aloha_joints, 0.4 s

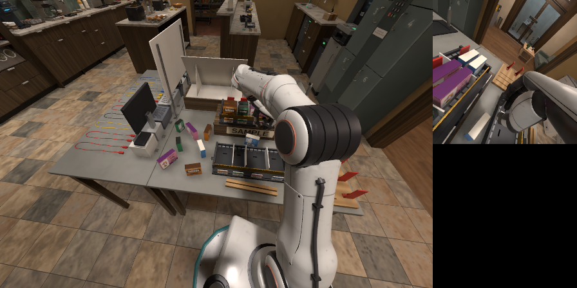R joints -32 29 80 -67 101 83, 633 200 175, 0 0 -100, 28 -96 0, 15, tips 21 48 176, 34 85 178, 9 85 178, -14 57 94, -30 55 85. Torso joints 447. Base. Camera 11 189 712, 58 26 -77, 41 -91 0
[-0.559, 0.503, 1.397, -1.170, 1.767, 1.444, 0.11, 0.021, 0.048, 0.176, 0.034, 0.085, 0.178, 0.009, 0.085, 0.178, -0.014, 0.057, 0.094, -0.030, 0.055, 0.085, 0.447, 0.000, 0.000, 0.000]

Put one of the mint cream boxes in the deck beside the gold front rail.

[-0.576, 0.671, 1.251, -1.175, 1.901, 1.546, 0.44, 0.021, 0.023, 0.177, 0.034, 0.109, 0.178, 0.009, 0.110, 0.178, -0.014, 0.057, 0.093, -0.030, 0.056, 0.084, 0.447, 0.000, 0.000, 0.000]
